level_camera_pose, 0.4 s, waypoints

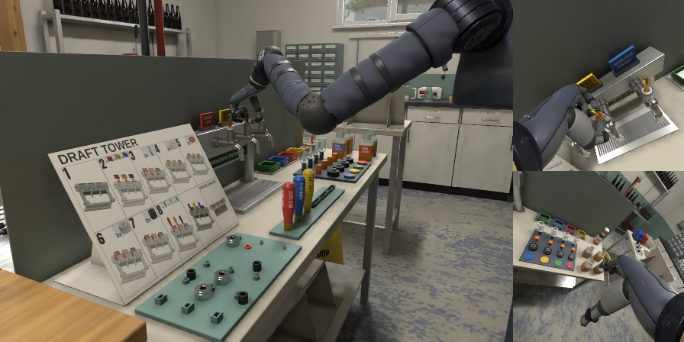R 632 7 1471, 0 100 0, -65 0 76, 96, tips 15 -12 123, 21 106 124, 4 106 125, -13 107 122, -28 104 102. L -31 176 1213, 7 99 8, 90 -3 -44, 15, tips 18 -26 107, 17 -68 107, 6 -44 73, -10 -41 63, -22 -40 57. Base. Camera 1233, 0 26 97, 100 0 0
R658502618500600500435500576096t500500500i500500500m500500500r500500500l500500500 L492544553507599508590497456015t500500500i500500500m500500500r500500500l500500500 B500500500

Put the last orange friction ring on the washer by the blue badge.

L492543553507599508590497456015i501500500m500500501r500501502l501500502
